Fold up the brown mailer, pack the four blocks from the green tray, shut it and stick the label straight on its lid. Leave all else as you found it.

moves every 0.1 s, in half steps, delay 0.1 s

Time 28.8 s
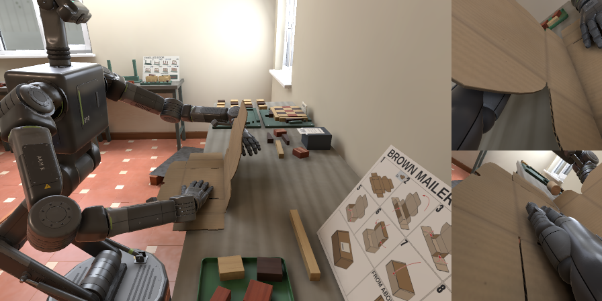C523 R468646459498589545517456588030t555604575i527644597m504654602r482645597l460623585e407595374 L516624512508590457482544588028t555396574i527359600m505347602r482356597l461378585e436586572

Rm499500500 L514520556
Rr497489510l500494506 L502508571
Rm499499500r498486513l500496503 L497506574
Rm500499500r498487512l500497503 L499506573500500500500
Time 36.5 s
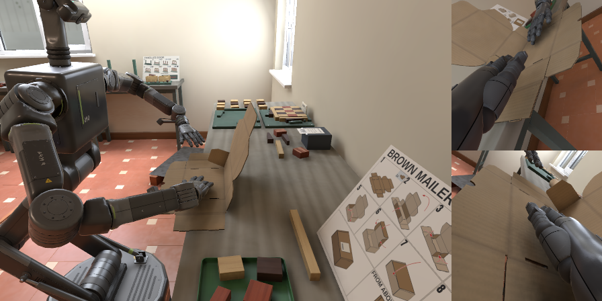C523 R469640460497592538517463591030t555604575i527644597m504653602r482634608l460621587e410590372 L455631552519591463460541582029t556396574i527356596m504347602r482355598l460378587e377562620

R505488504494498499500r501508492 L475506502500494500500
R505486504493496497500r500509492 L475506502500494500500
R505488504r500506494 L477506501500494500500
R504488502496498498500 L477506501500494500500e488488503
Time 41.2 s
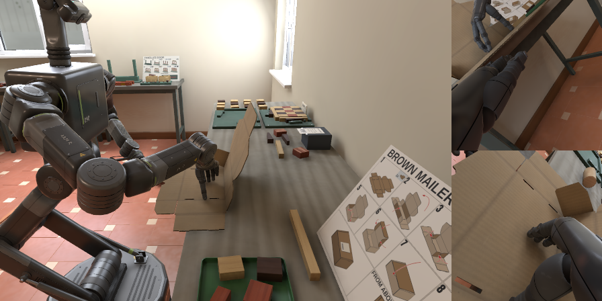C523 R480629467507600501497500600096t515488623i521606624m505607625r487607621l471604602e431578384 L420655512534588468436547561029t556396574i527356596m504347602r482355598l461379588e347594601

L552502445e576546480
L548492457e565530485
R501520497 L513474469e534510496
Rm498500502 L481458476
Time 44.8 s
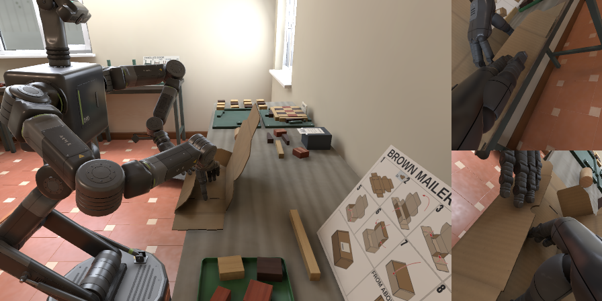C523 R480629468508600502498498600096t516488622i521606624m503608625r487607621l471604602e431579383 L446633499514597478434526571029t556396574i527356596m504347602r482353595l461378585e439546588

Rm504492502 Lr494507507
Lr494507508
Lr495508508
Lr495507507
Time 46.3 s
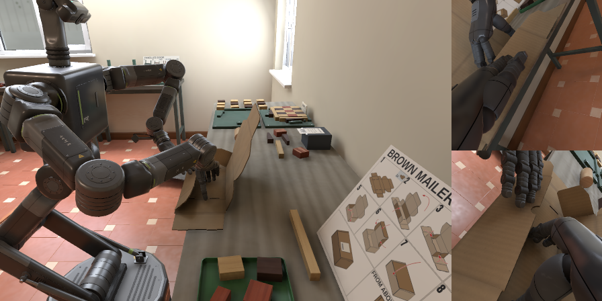C523 R480629467508600502498498600096t515489622i521606624m506605625r487607621l471604602e431579383 L446633499515596478434526571029t556396574i527356596m504347602r482355597l461378585e439546589

Rt499503501m500495503
Rm500496502 Lr496509509
hold
Rm500497501
Rt500503501m500498501 Lr496509509
Rt501503501
Rm499499501
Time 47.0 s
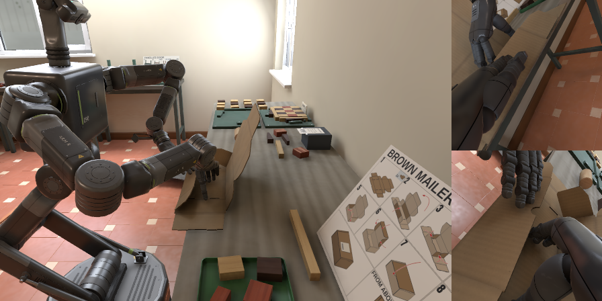C523 R480629468508600503497497600096t514490623i521606624m505604626r487607621l471604602e431579383 L446633499515596478434526570029t556396574i527356596m504347602r482355597l461378585e438546589

hold
Rm499500501
Rt502502500
Rm499500501
Rm499501501
Rt503502501 Lr497508508
Rm499501501
hold
Rt503502501m499502501
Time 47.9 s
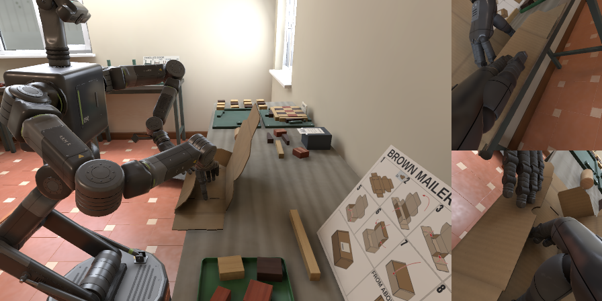C523 R480629467508600502497498600096t514490623i521606624m504605625r487607621l471604602e431579383 L446633499515596478434526570029t556396574i527356596m504347602r482355598l461378585e438546589

hold
Rt504501500m499503501
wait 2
Rm499504501
L498506501499500506500
Rt504501501 L478496503493508500500
Rt504502501m498504500 L456490503487516495500
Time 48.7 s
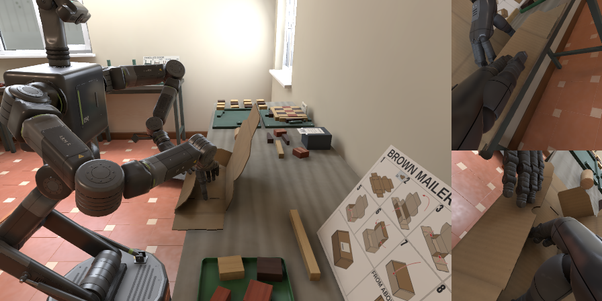C523 R480629467508600503496498600096t515491623i521606624m505605626r487607621l471604602e431579383 L446633499515596477434527570029t556396574i527356596m504347602r482356598l461378585e438547589

L444498499487514492500r499505505e455554548
Rt504501500m498505500 L442512496489508491500r500501501e447582543
L444526497492500488500r500499499e445596533
Rm497505500 L450532508495496489500r502494494e438588530
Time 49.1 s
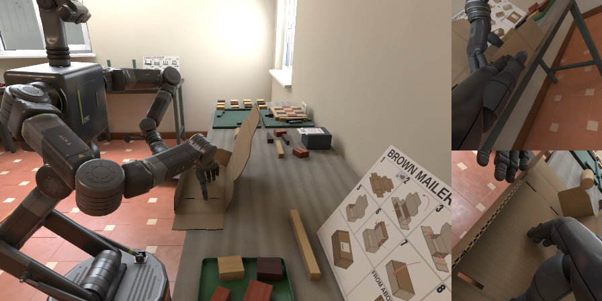C523 R480629467508600502496498600096t515491623i521606624m505605626r487607621l471604602e431579383 L436632498519593468443537573029t556396574i527356596m504347602r480363606l461378585e429557598

L464522544498496494500r503493493e404548561
Rt505501501m497505500 L479508582500498500500r502494494e377492586
Rm498504500 L488498603500500510500
L492494602498500518500
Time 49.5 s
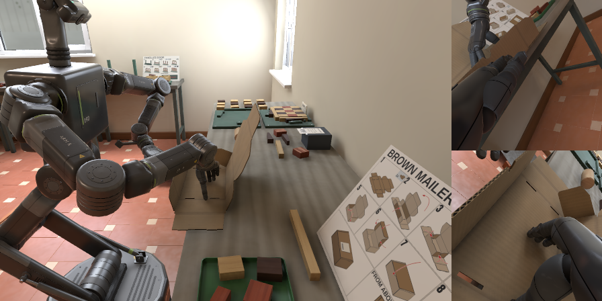C523 R480629467508600502496498600096t515490623i521606624m503608625r487607621l471604602e431579384 L428637506524591467443541571029t556396574i527356596m504347602r482356599l461378585e411567610

Rt504502500m500502500 L497492602498502528500
Rm500501500 L501492594499502534500
Rm501499501 L508492572499502530500
Rt505502500m501498501 L515494548497502521500
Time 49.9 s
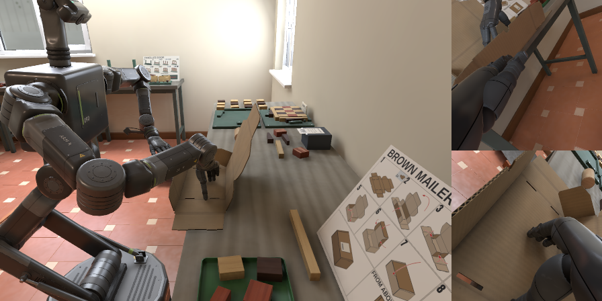C523 R480629468508600502497499600096t515490623i521606624m502610624r487607621l471604602e431579384 L426636528508594466437531571029t556396574i527356596m504347602r482355598l461378585e386553621

Rm501497501 L518496534498502516500
Rm501496501 L523494533500500514500
Rm502495502 L539490532500502517500
Rt504502501m502494502 L556484529499504520500
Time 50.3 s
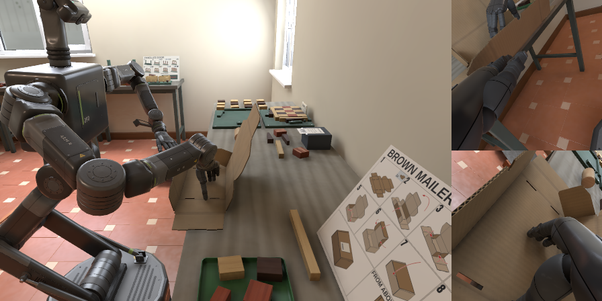C523 R480629468508600501497499600096t516490622i521606624m503611624r487607621l471604602e431579384 L428634535497593464435526571029t556396574i527356596m504347602r482355598l461378585e380549622

L568474519499506530500e552494491
Rm502493502e500500500 L573468508498506540500r500499499e570498486
Rm502493502 L572468492500506543500e589498478
Rm502493502 L568468475502506542500r500500499e598500470
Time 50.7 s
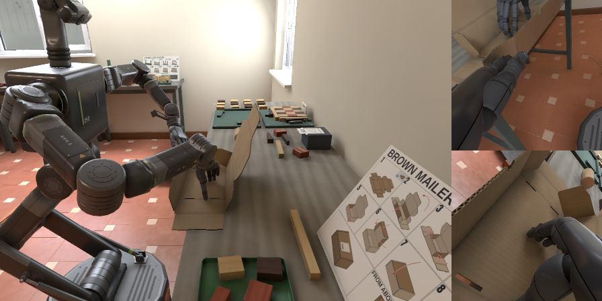C523 R480629468508600502497499600096t516488622i521606624m503609624r487607621l471604602e431579384 L440629541475589463433512574029t556396574i527356596m505347603r483355598l461378585e389548620

Rm502492503 L561470458510508539500m499499499r500500499e604494461
L548470446515508536500r500501500e605484452
Rt503503501m502491503 L527470436517508529500e592480450
Rm502491502 L501476434518506526500m500499499e567486459
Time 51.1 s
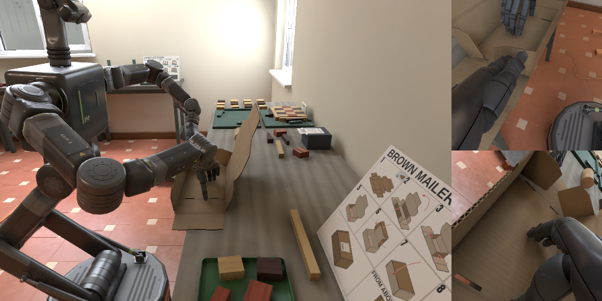C523 R480629468508600502497498600096t516489622i521606624m504609625r487607621l471604602e431578383 L451623536451581468437492577029t556396574i527357597m505348603r482355597l461378585e411547613

Rm502490502 L476480436514500520500
Rt502503500 L456490443511498517500
Rm502489502 L446492450508496512500
Rt501504500 L447496461504498509500
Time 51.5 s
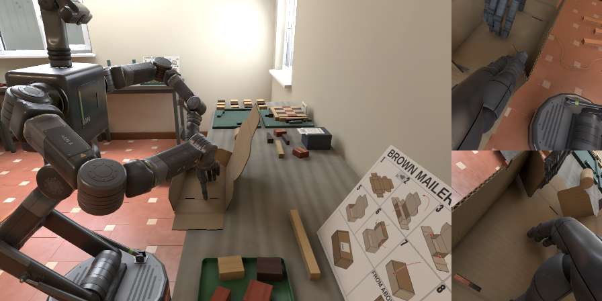C523 R481629468508600502497498600096t517488622i521606624m504609625r487607621l471604602e431578383 L448619522436573478442471576029t556396574i526356597m504347602r482356597l461378585e421544606

Rt501504501 L488496496498500501500
Rm502487502 L533496531494502492500
L548498557492504484500
Rt501504501m502487502 L537504569488502479500e452512533
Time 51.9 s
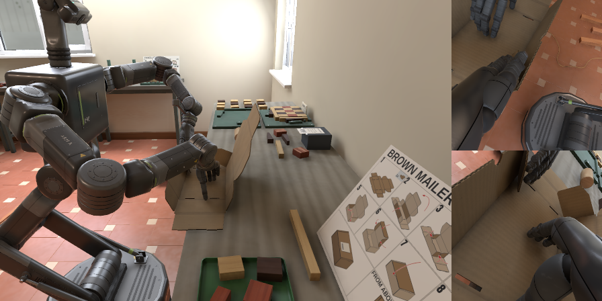C523 R481629468508600502497498600096t516488622i521606624m504609625r487607621l471604602e431578383 L445618521435573478442471576030t556396574i527356596m504347602r482356597l461378585e421544606

Rm502487502 L509514574485498474500e427514545
Rt500504501m502486503 L490524570481494469500
L486518543488494479500
L494506516
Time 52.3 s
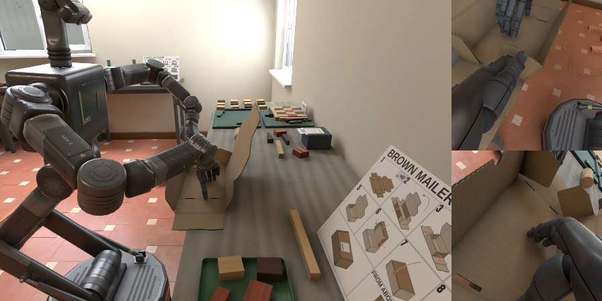C523 R480629468508600502497498600096t516488622i521606624m504607625r487607621l471604602e431578383 L449621535449581469437490577029t556396574i527356596m504347602r482356597l461378585e407547615

L501500497499500498500
Rm501491502
Rt500503500
Rm501491502
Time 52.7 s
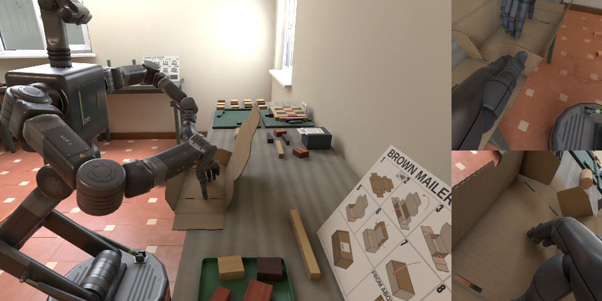C523 R480629468508600503497497600096t516489622i521606624m504604626r487607621l471604602e431578383 L448622537453582466436495576029t556396574i527356596m504347602r482356597l461378585e403549616

Rm501492502
hold
Rm501493502
hold
Le496510501
Rm501493501 Le489522502
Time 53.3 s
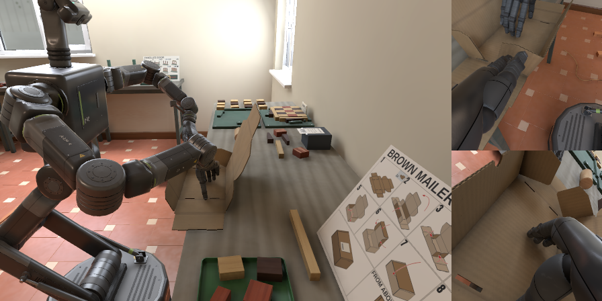C523 R480629468508600503497497600096t516490622i521606624m504605626r487607621l471604602e431578383 L448622537453582467436495576029t556396574i527356596m504347602r482356597l461378585e403549616

Rm501494501 Le483530504
Le485530503
Le487526502
Rt499502501m501494502 Le488526501
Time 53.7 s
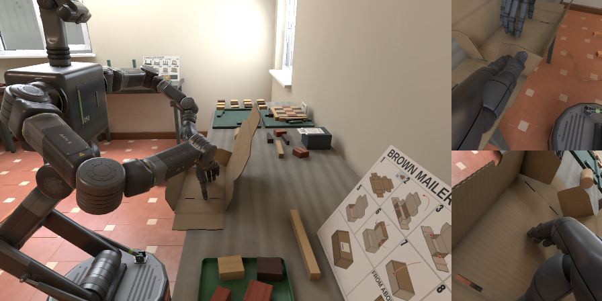C523 R480629468508600502497498600096t516490622i521606624m504605625r487607621l471604602e431578383 L448622537453582467436495577029t556396574i527356596m504347602r482356597l461378585e400554617

Le488526501
Rm501495502 Le488526501
Le489530498
Rt500503500m501496502 Le489528498
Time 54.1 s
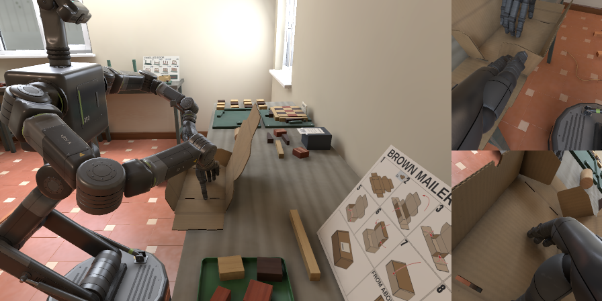C523 R480629468508600502497498600096t515489622i521606624m504605625r487607621l471604602e431578383 L448622537453582467436495576029t556396574i527356596m504347602r482356597l461378585e398559617

Rm501496502 Le489528498
Rm501496502 Le488532496
Rm501496501 Le488536493
Rm501496501 Le488534493
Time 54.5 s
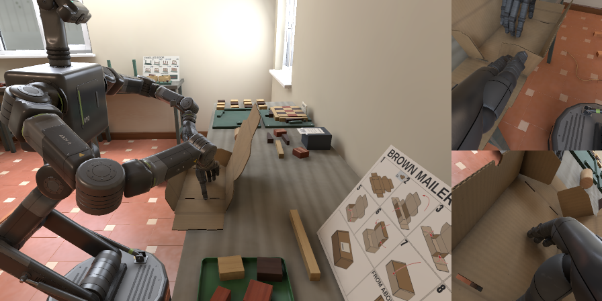C523 R480629468508600502497498600096t515490622i521606624m504606625r487607621l471604602e431578383 L448622537453582467436495577029t556396574i527356596m504347602r482356597l461378585e395565616

Le487538492
Rm501497502 Le489538491
Le487542487
Le487546485
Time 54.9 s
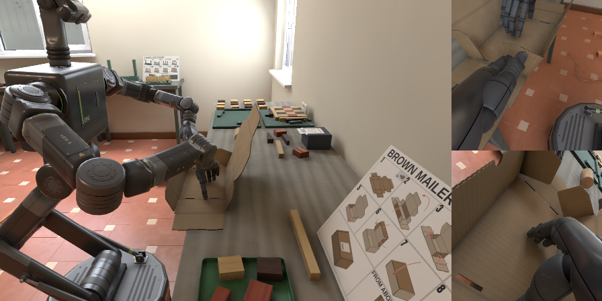C523 R480629468508600502497498600096t515490622i521606624m504606625r487607621l471604602e431578383 L448622537453582467436495576029t556396574i527356596m504347602r482356597l461378585e393573615

Le486552480
Le486556476
Le487560470
Le488564465
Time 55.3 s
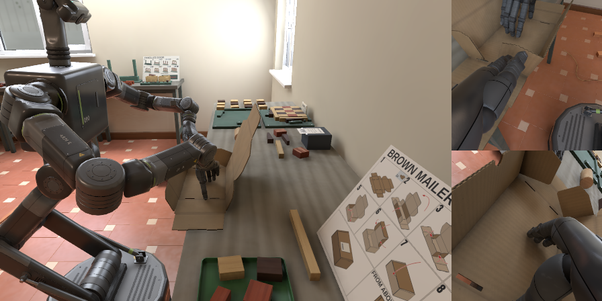C523 R480629468508600502497498600096t515491622i521606624m504606625r487607621l471604602e431578383 L448622537453582466436495576029t556396574i527356596m504347602r482356597l461378585e390583611

Le489566459
Rm501497501 Le492566452
Le494566446
L492500503e487552456
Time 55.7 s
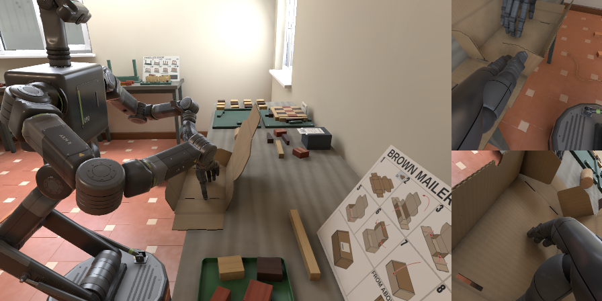C523 R480629468508600502497498600096t515491622i521606624m504606625r487607621l471604602e431578383 L448622537453582466436495576029t556396574i527356596m504347602r482356597l461378585e387597603

Rm501498501 L459502521501500497500
L425508529499500488500
L412522506499500470500
Rm500498502 L418534469496500452500
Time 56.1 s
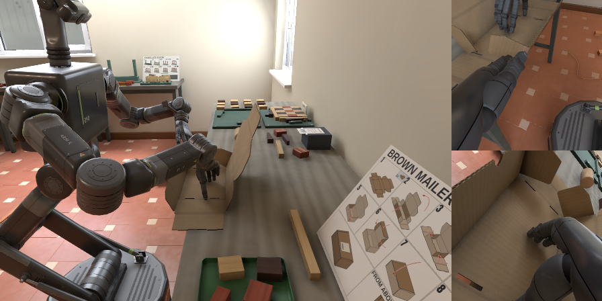C523 R480629468508600502497498600096t516491622i521606624m504606625r487607621l471604602e431578383 L438623541459585466435499576029t556396574i527356596m504347602r482356597l461378585e376602600

L425542447495500443500e344524442
L437540436494500446500
L464526418497500463500
L490514400498500482500e481536440
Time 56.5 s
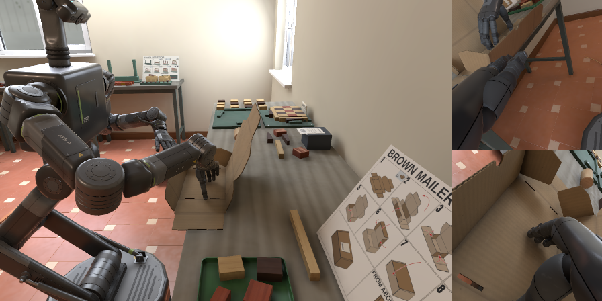C523 R480629467508600502497498600096t515491622i521606624m503606625r487607621l471604602e431578383 L425632530493593463440526575029t556396574i527356596m504347602r482356597l461378585e346605590

Rt501501500m502498501 L511504391e524550440
Rt502501500 L519498400e542552440
L528484435
Rt501501501 L537476472
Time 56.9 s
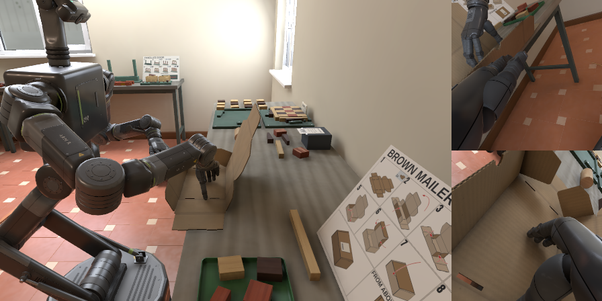C523 R480629467508600502497498600096t515491622i521606624m504606625r487607621l471604602e431578383 L427632509497593463441529575029t556396574i527356596m504347602r482356597l461378585e347614578

L546476493500500500500
L539486497l499500500
L503500501l499500500
R495514496495500503500 L465512512
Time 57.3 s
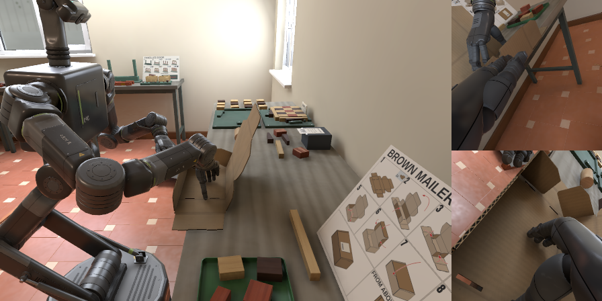C523 R480629468508600502497498600096t515491623i521606624m504606625r487607621l471604602e431578383 L434628507497593463441529576029t556396574i527356596m504347602r482356597l461379586e359618576

R493480497495504503500 L452512547l500499499e427464531
R491446501495514506500 L462506579e429450546
R488422511494534509500t500498501m500499500 L473504596501496497500e431442545
R480428516493552514500t499497500m499501499 L482510597503490493500e428446530
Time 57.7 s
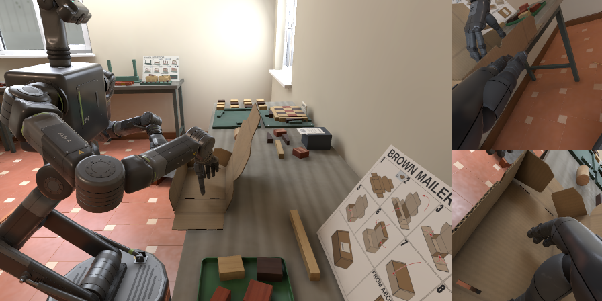C523 R479622468505600499505501600096t516492623i521606624m505605626r487607621l471604602e432575382 L426630518498593462441529575029t556396574i527356596m504347602r482356597l460378585e346612581

R476442519492560517500t499497500m499502499 L494522594504480488500e423458501
R475452517492562517500 L506530590508470483500e425470476
R472460516492562517500 L511534591508466480500e430478458
R471470515494562516500 L513536590510466479500e441494438
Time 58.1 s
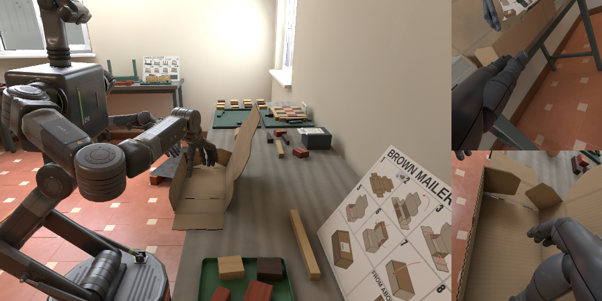C523 R474611471494600494540508591096t515488623i521606624m504606625r487607621l471604602e434569382 L425634536511593465434533567029t556396574i527356596m504347602r482356597l460378585e331602582

R470480513494562516500 L513536590510464479500e454504432
R469486511492564517500 L512534581508466480500e468506442
R467490513492564517500 L507520549505480489500e483504468
R467492513492564517500
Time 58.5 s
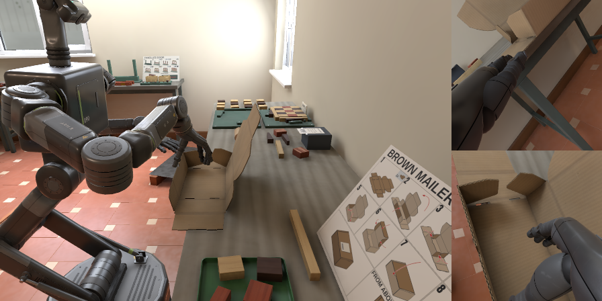C523 R466606474478598495578520560096t515488623i521606624m504606625r487607621l471604602e437566385 L428642556534591477424541550029t556396574i527356596m504347602r482356597l460378585e321602570

R471500510492562517500
R476510507492562517500
R482530502492562517500
R488540501493556514500
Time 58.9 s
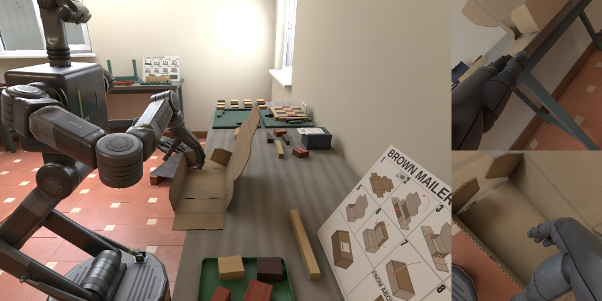C523 R459607476467594503593532519096t515488623i521606624m504606625r487607621l471604602e441567391 L429642557534591478423541550029t556396574i527356596m504347602r482356597l460378585e320602569

R496530501496534508500
hold
hold
R501502497
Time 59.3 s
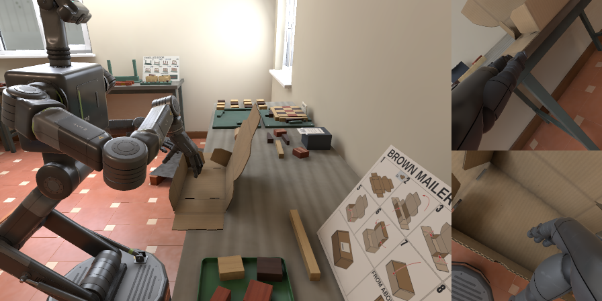C523 R458612476463593508593537498096t515488623i521606624m504606625r487607621l471604602e442570395 L429642557534591478423541550029t556396574i527356596m504347602r482356597l460378585e320602569

R503518498
R505536497
R505544497
R505544497
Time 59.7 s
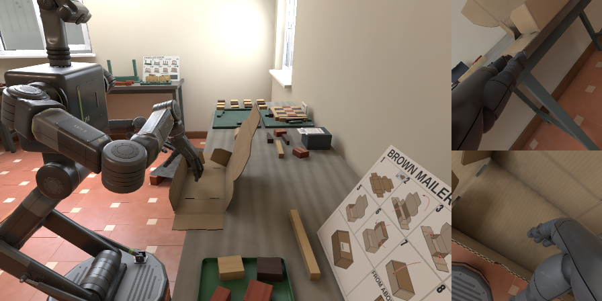C523 R459616476463593507593537499096t515488623i521606624m504606625r487607621l471604602e441572395 L429642557534591478423541550029t556396574i527356596m504347602r482356597l460378585e320602569

R503534498
R501526497
R502522499
R502522499
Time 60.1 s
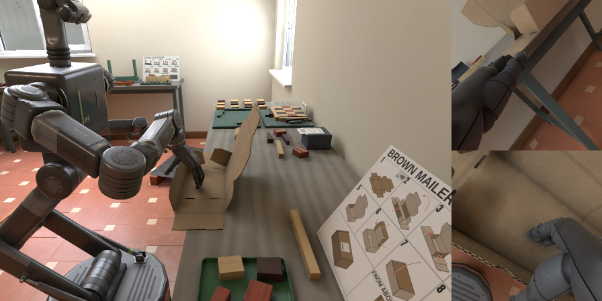C523 R459623476463593507593537499096t515488623i521606624m504606625r487607621l471604602e439576395 L429642557534591478423541550029t556396574i527356596m504347602r482356597l460378585e320602569

hold
R496518498m500505501
hold
Rm501507501
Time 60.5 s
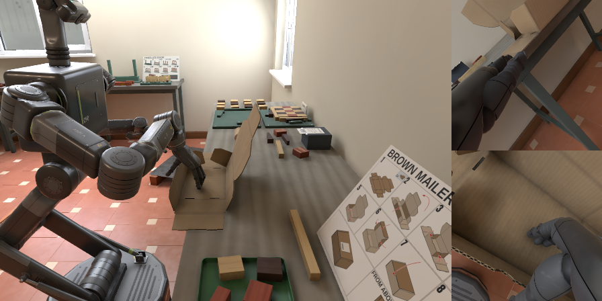C523 R460624476466594507594534499096t515488623i521606624m504601625r487607621l471604602e439576395 L428642557534591478423541550029t556396574i527356596m504347602r482356597l460378585e320602569

Rm501509501
Rt500505501i500495501m501495501r500493500l501496502 L508514497
R496516498t500511501i500489501m500495500r500488500l501492504 L517540493
R499518498t500508501i500493501r500494500 L531550489
R499516498t500506500i500495500m500494501r500495500 L544542487
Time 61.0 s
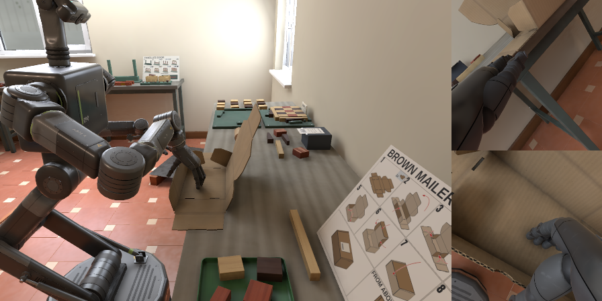C523 R461624476467594507594534498091t515493624i521600625m504600624r487600621l472600604e439576395 L430646556534591478423541550029t556396574i527356596m504347602r482356597l460378585e322604568

R499514498t500505501m500497502r500495500 L556526486
R499516498t500515502i500494501m500495502l500497502 L564508488
R499516498t500521502i500491502m500494502 L556484493
R499516498t500514501i500494501m500496501 L533456499502502499500
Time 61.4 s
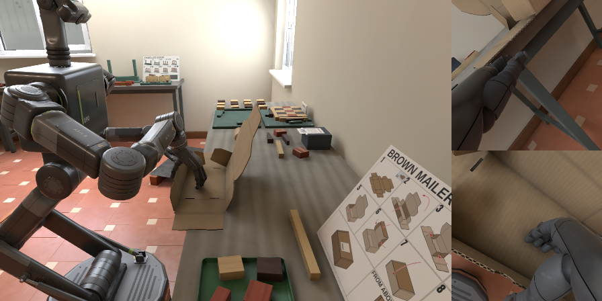C523 R462625476466594507594534499078t515501625i521594626m504596624r487593621l472596606e439576395 L441652554534591477423541550029t556396574i527356596m504347602r482356597l460378585e332611569

R496516498t500506499i500495500m500496501r500497500l500497501 L519438504502510499500
R496518498t500499499i500497499 L523436509500520500500e539494551
Rt500498499m500497500r500495500l500498501 L536440510500528500500
R496516498i500496500m500496501r500494500l500497500 L544444508500534500500
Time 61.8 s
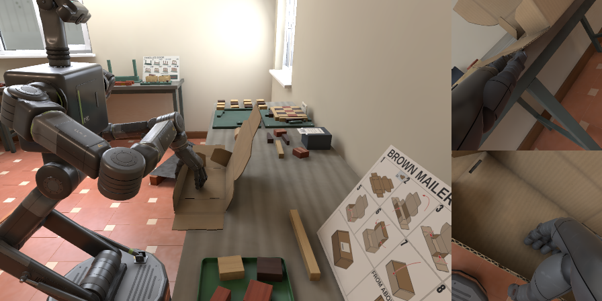C523 R463625476467594508594534499063t516512625i521590626m504591625r487590621l473589609e439576395 L446642555532591476427540555029t556396574i527357597m505347602r482356597l460378585e339611577

Rt500499500i500497500 L547446502498536501500
Rt500499500i500498500m500499501 L548446496497538499500
Rt500499500i501499500 L546446490497538499500i500498497
Ri501498500m500499500r500498500l499498500 L545448484496540498500
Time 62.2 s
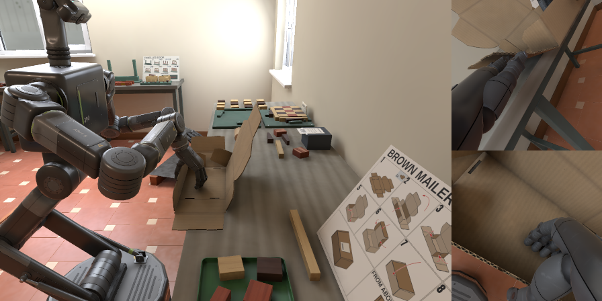C523 R463625476467594508594534499065t515508625i520589625m504587625r488584621l473586609e439576395 L455631556525591468444541572029t556396574i527358598m505347602r482356597l460378585e356609590

L545450477496542498500i500497497
Rl500499500 L545454470496540498500
L542460462497536499500
Ri500499501 L538466452497534499500
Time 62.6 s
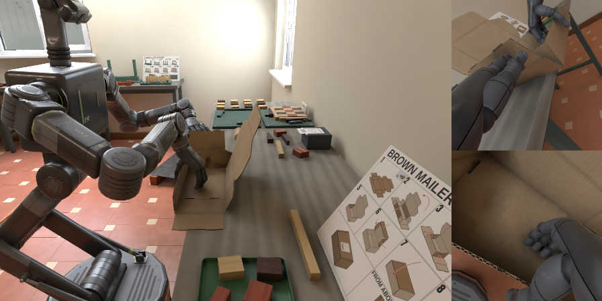C523 R463625476466594508594534499066t515507625i521588625m504586625r488583621l472584609e439576395 L464621551516590460467543584029t556396574i527355596m505347603r482356597l460378585e378605596

L531474445496530498500i500501501
Rm500501501 L526478439496526498500
Rt500500499 L519484450497520499500i500501501
L509490474m500498498
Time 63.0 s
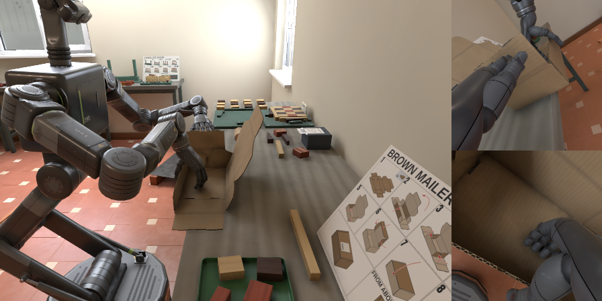C523 R463625476466594508594534499065t515507625i520588625m504586625r488583621l473585609e439576395 L471615541507589455487545588029t556396574i527356596m504347603r482356597l460378585e395604593

L502496492
Rt500495500i500506500m500508500r500508501l500502500
Rt500494501r500512500l500511497
Lm500499499
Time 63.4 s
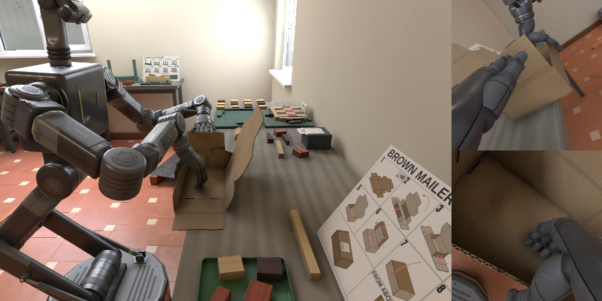C523 R463625476466594508594534499066t515506624i520588625m504586625r488584622l473585609e439576395 L472614537505589454491546588030t556396574i527356597m504346601r482356597l460378585e399604591

hold
Rt500508500i501496500m500496501r500487500l500491502 Lm500500499
Rl500487503 Lt503502501i500502502m500501500
Lt518519512i498510511m500507507r500502503
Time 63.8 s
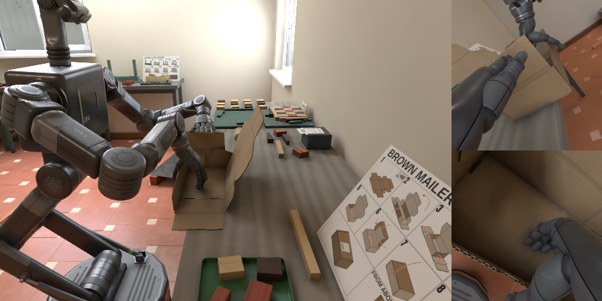C523 R463625476466594508594534499072t515502625i520590625m504588625r488591622l473593607e439576395 L472614537505589454491546588030t556396574i527356597m504345601r482356597l460378585e399604591

Lt521547530i496522520m500516514r502511511l502503504
Lt500575544i495531523m500534522r503521517l505506507
Lt458590540i496523515m500533517r504526518l508512512
Lt444572521i498517508m500524508r503519511l509513512
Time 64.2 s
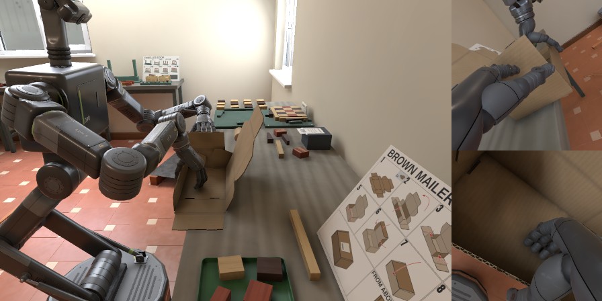C523 R464625476466594508594534499064t515507625i521587625m504585625r488580622l472582609e439576395 L472614537505589454491546588053t576438602i523377616m504363616r484366608l463380589e399604591

Lt458541505m500517503r502515507
Lt482519497m500513502r501511504l503504504
Lt491508498m500510502l501503502
Lt493504499l501503502
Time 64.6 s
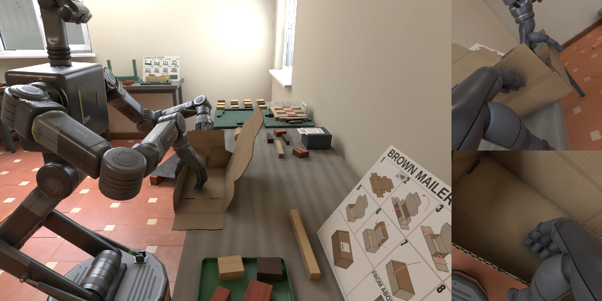C523 R464625476466594508594534499063t515508625i521587625m504585625r488580622l472582609e439576395 L472614537505589454491546588096t522509624i521394624m504394625r487390621l471393600e399604591

Lm500499500
L502490492498508501500t498494501i500511501m500504499r500506500l501502501
R487512495 L508476480496520501500t499489501i500516501m500509499r500511500l500506503
R486512493 L512466460492520498500t500485501m500511499r500511500l500510505
